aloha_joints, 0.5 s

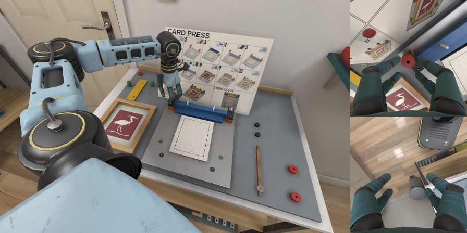R joints 141 91 -131 133 97 -98 -54, 336 -324 153, 0 0 -100, -13 99 0, 70, tips 19 -43 131, 19 43 131, -19 43 131, -19 -43 131. L joints 85 83 -89 102 -92 86 -80, 429 435 77, 0 0 -100, -15 -99 -1, 33, tips 18 24 131, 19 -25 131, -19 -23 130, -19 23 130. Torso joints 639. Base. Head 47 50. Camera 105 57 535, 44 47 -77, 73 -68 0
[1.479, 1.451, -1.558, 1.779, -1.604, 1.494, -1.391, 0.29, 0.018, 0.024, 0.131, 0.019, -0.025, 0.131, -0.019, -0.023, 0.130, -0.019, 0.023, 0.130, 2.462, 1.583, -2.285, 2.325, 1.690, -1.705, -0.945, 0.63, 0.019, -0.043, 0.131, 0.019, 0.043, 0.131, -0.019, 0.043, 0.131, -0.019, -0.043, 0.131, 0.639, 0.000, 0.000, 0.000, 0.818, 0.872]

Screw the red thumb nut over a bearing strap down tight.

[1.537, 1.394, -1.619, 1.775, -1.601, 1.488, -0.030, 0.29, 0.018, 0.025, 0.131, 0.019, -0.024, 0.131, -0.019, -0.024, 0.131, -0.019, 0.024, 0.131, 2.462, 1.583, -2.285, 2.325, 1.691, -1.705, -0.945, 0.63, 0.019, -0.043, 0.131, 0.019, 0.043, 0.131, -0.019, 0.043, 0.131, -0.019, -0.043, 0.131, 0.639, 0.000, 0.000, 0.000, 0.817, 0.872]
